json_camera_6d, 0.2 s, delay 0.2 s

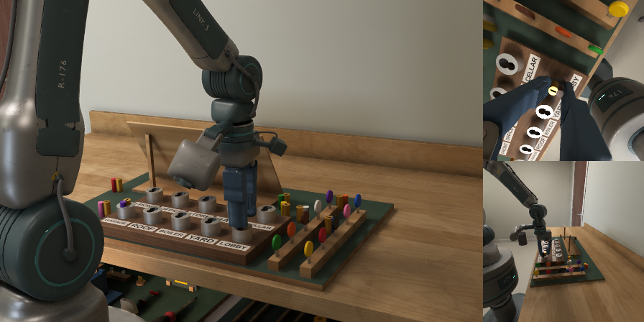R -4 101 1089, 4 96 29, -36 29 -89, 24. Camera 498, -5 -95 -30
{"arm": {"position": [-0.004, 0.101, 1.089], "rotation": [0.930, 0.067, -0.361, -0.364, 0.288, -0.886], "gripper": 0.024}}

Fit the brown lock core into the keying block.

{"arm": {"position": [-0.003, 0.107, 1.090], "rotation": [0.930, 0.066, -0.361, -0.364, 0.288, -0.885], "gripper": 0.000}}
